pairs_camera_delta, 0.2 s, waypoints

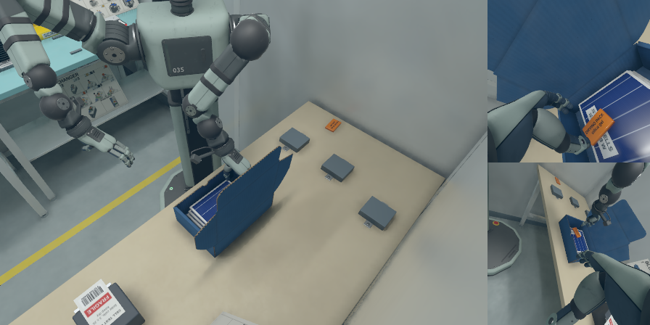R -397 -17 937, -16 63 76, 97 23 2, 81, tips 13 -31 89, 18 110 89, 3 111 91, -11 111 88. L -20 60 984, -3 65 76, -87 -38 30, 54, tips 13 -6 105, 20 -72 105, 5 -72 105, -8 -34 56. Base. Camera 1710, 2 -65 -76

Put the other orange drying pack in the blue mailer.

R: position x=+0 y=-1 z=+0 rotation rx=+0.0 ry=-0.1 rz=+0.1 thumb thumb_x=+0 thumb_y=+0 thumb_z=+0 index index_x=+0 index_y=+0 index_z=+0 middle middle_x=+0 middle_y=-1 middle_z=+1 ring ring_x=+0 ring_y=+0 ring_z=+0 | L: position x=+34 y=-26 z=+21 rotation rx=+1.4 ry=+0.3 rz=+0.5 thumb thumb_x=+0 thumb_y=+0 thumb_z=+0 index index_x=+0 index_y=+0 index_z=+0 middle middle_x=+0 middle_y=+0 middle_z=+0 ring ring_x=+0 ring_y=+0 ring_z=+0 | base forward=+0 left=+0 turn_left=+0.0
